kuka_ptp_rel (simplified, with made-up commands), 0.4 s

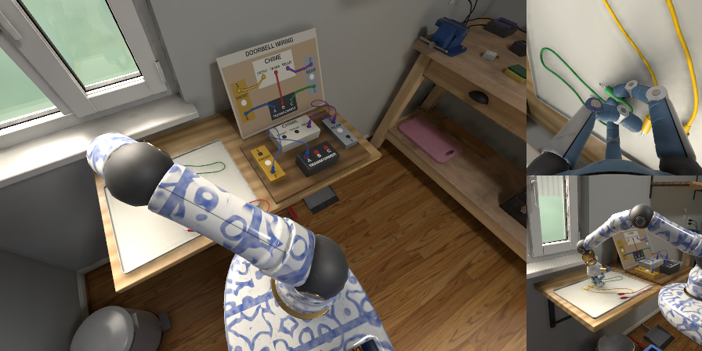R joints -53 56 -24 75 -1 66 -47, 505 246 852, 1 -43 -90, 11 90 -43, 17, tips 0 29 102, 11 1 139, -11 3 137. Torso joints 528. Base. Camera 6 126 1539, 51 -19 -84, -35 -94 0

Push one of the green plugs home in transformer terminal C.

PTP_REL {A1 -0.29, A2 -3.93, A3 -0.51, A4 2.65, A5 -0.32, A6 0.01, A7 0.30}
GRIP(2.9)
